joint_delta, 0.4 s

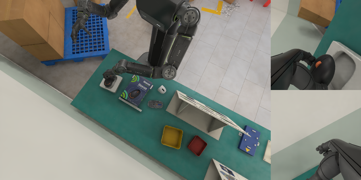R joints 11 34 13 128 59 -64 67, 510 -228 1133, 36 86 -36, 92 -38 3, 81, tips 13 -10 103, 18 89 104, 3 90 105, -11 90 102, -24 88 86. L joints 47 19 -68 90 33 -52 -17, 551 -35 863, 44 13 -89, -28 96 0, 50, tips 13 -10 104, 20 -74 105, 5 -72 105, -9 -36 47, -18 -35 42. Torso joints 764. Base. Camera 705 363 1776, -22 -20 -95, -65 76 -1

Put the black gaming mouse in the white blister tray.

R500500500500500500500500 L515490507443615506454485t501484498i499507500m500508499r500500500l500500500 B500500500
